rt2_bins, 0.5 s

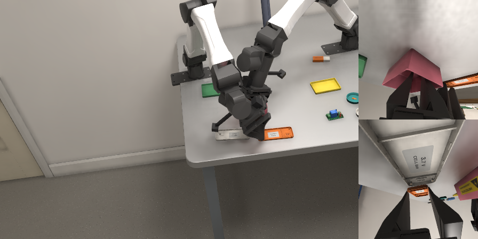R 445 -146 815, 9 67 -74, -99 13 -1, 46. L 321 -129 817, 19 -40 -90, 91 41 1, 20. Camera 1382 -360 1798, -74 -2 -68, 11 98 -15

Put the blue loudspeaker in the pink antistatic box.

0 128 127 127 127 128 128 40 128 127 127 128 129 128 186
